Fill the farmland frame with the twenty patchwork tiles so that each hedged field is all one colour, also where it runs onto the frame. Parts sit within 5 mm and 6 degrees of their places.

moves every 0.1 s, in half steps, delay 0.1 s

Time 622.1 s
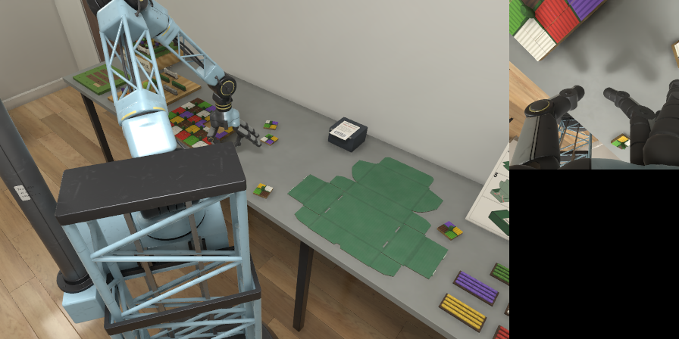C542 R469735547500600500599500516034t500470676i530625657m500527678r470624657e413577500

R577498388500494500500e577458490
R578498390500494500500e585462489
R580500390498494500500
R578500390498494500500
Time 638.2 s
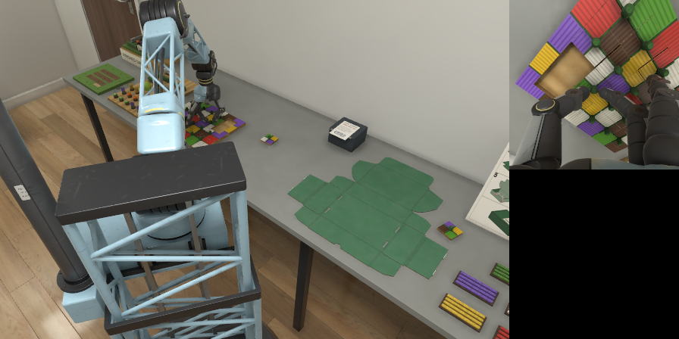C542 R444739607500600500400500495018t500479675i530599675m500520678r470601674e436597517

R516484489500504500500i500512491r500515489
R536484475500508500500i500506495r500511491
R563490454500516500500i500507495r500507494
R586496438500522500500
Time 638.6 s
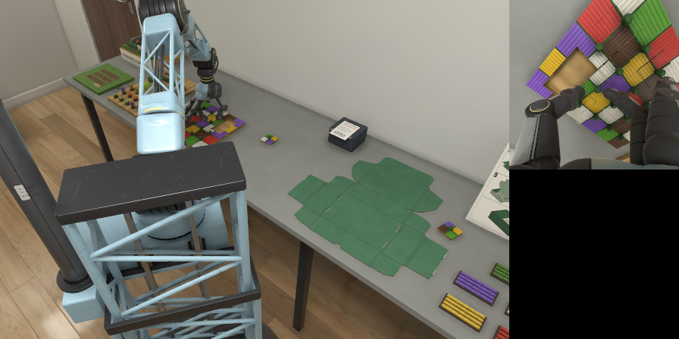C542 R447735604500600500400500498032t500471675i530613667m500527678r470620661e437593515

R602498425498526500500
R609498419498528500500i500506494e547458477
R611500419498528500500i500506494e547462477
R611500419500528500500e551466479
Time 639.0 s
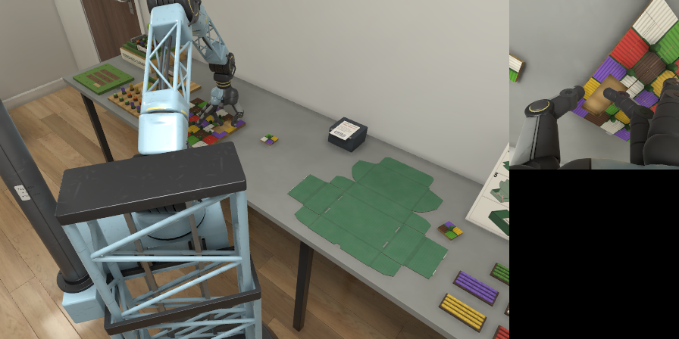C542 R467735590500600500401500515033t500471675i530619662m500527678r470624657e446584511

R611500419500528500500
R611500417498528500500
R611498419498528500500i500501500
R611498419498528498500
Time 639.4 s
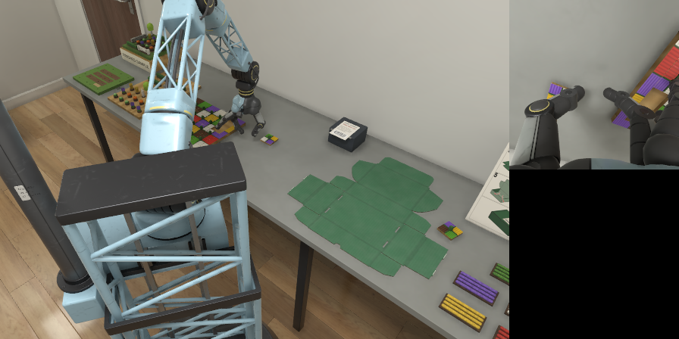C542 R490735573499600501406499535033t500471675i530624657m500527678r470624657e458577506

R611500417500528498500
R609500419500528500500e559486477
R611500419500528500500
R611500419498528500500
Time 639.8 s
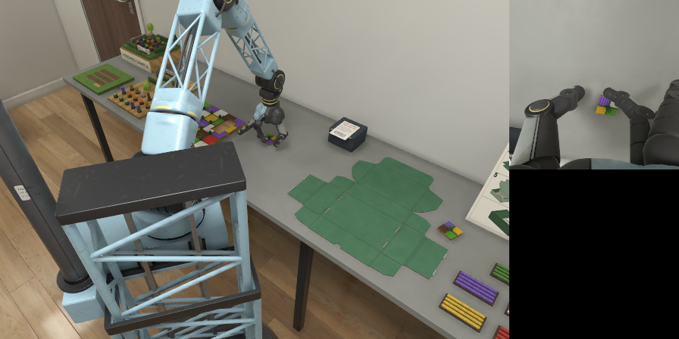C542 R513735556500600501415499553033t500471675i530625657m500527678r470624657e472573501

R611500417498528500500
R611498419500528498500
R611498419500528498500
R609500419500528500500e562504475
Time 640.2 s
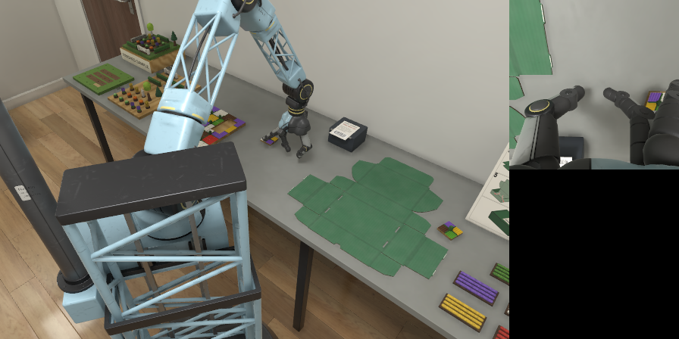C542 R537735539500600500428500569033t500471675i530625657m500527678r470624657e486572495

R611500419500528500500
R611500419500528500500
R611498419498528500500
R611500419498528500500
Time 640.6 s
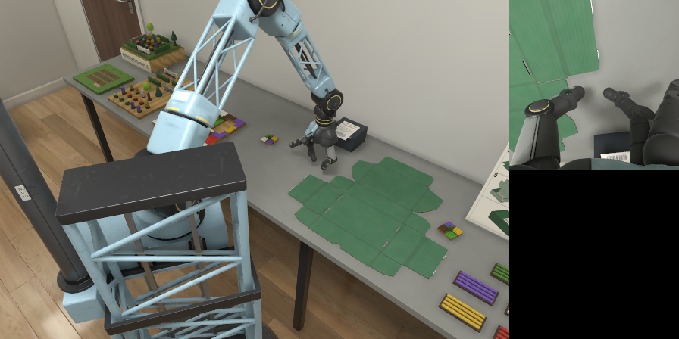C542 R560735523500600500443499582033t500471675i530625657m500527678r470624657e500573489

R612502421500528498500
R611500417500528498500e562522473
R611498417500528498500e560524473
R609500419500526500500e562528471
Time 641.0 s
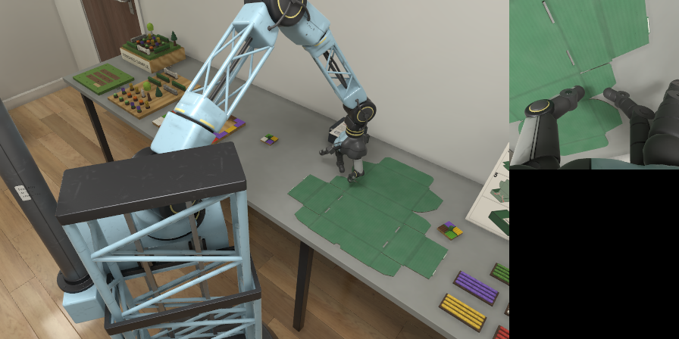C542 R583735506500600500461500592033t500471675i530625657m500527678r470624657e514576483

R609500419500528500500
R611500419500528498500
R611500419500528498500
R611500419500528498500
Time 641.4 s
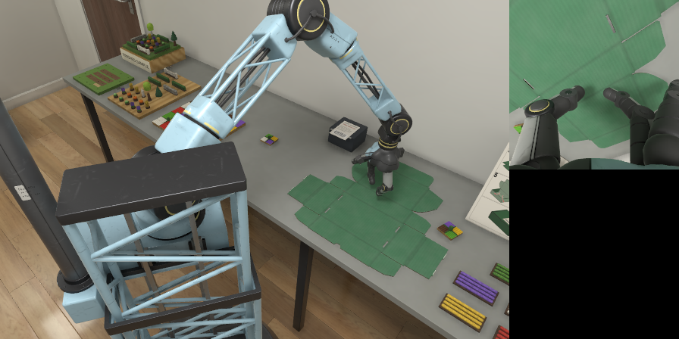C542 R606735489499600500481500598033t500471675i530625657m500527678r470624657e527583476

R611500419500528498500e562548462
R609500419500528500500e560554463
R609500419502528500500e562558458
R611500419502528498500e563558452
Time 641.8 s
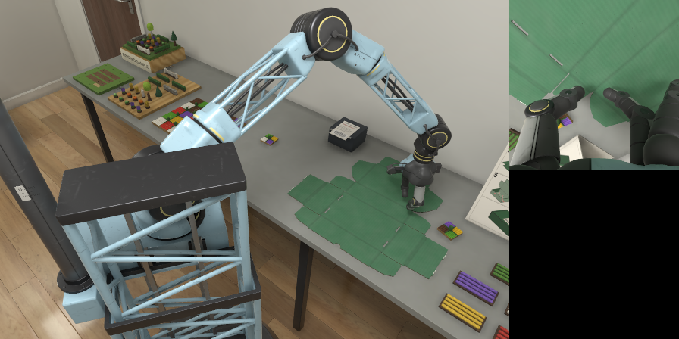C542 R629735472499600500501500600033t500471675i530625657m500527678r470624657e540593468

R606500422500526498500
R595500430500524498500
R572502446500518498500
R548502463500512498500
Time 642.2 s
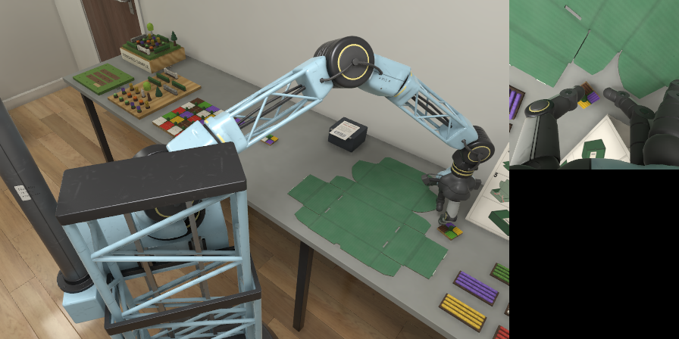C542 R651735456499600500520500598033t500471675i530625657m500527678r470624657e553606458

R523502484
R509500494
hold
hold
